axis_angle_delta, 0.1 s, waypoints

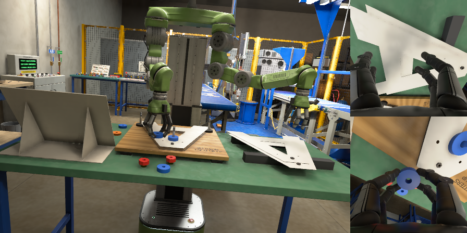R 567 -108 111, 1 0 -100, -57 82 -1, 32, tips 19 -24 146, 18 24 146, -18 24 146, -18 -24 146. L 354 580 160, 0 0 -100, 100 -1 0, 102, tips 17 35 151, 18 -83 142, -18 -83 142, -18 23 147. Base. Camera 1518 -35 402, -98 0 -21, -2 100 8

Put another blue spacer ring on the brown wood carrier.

right position: -5.4 8.4 2.3; rotation: 0.13 0.80 -0.59 0.6; gripper: 1.7; thumb: 0.0 1.3 -0.4; index: 0.0 -1.7 -0.6; middle: 0.0 -1.9 -0.6; ring: 0.0 1.8 -0.6
left position: 0.0 0.0 0.0; rotation: 0.90 -0.44 -0.09 0.1; gripper: 10.2; thumb: 0.0 0.0 0.0; index: 0.0 0.0 0.0; middle: 0.0 0.0 0.0; ring: 0.0 0.0 0.0
base: 0.0 0.0 0.0
